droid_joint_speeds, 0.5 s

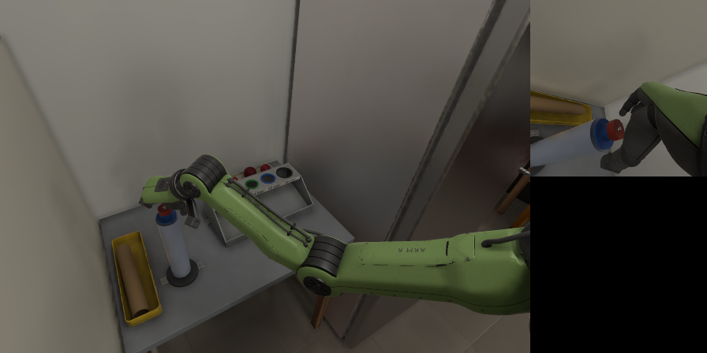R joints 47 6 74 -71 -25, 738 -238 286, 24 -33 -91, 95 27 15, 47, tips 15 4 124, 15 89 125, 6 44 74, -10 40 66. Torso joints 735. Base. Camera 332 137 813, 28 -71 -64, -92 -38 2

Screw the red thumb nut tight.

[0.11, -0.04, -0.12, -0.11, -0.47, 0.50, 0.000, 0.000, 0.000, 0.000, 0.000, 0.000, 0.000, 0.000, 0.000, 0.000, 0.000, 0.000, 0.000, 0.000, 0.000, 0.000]
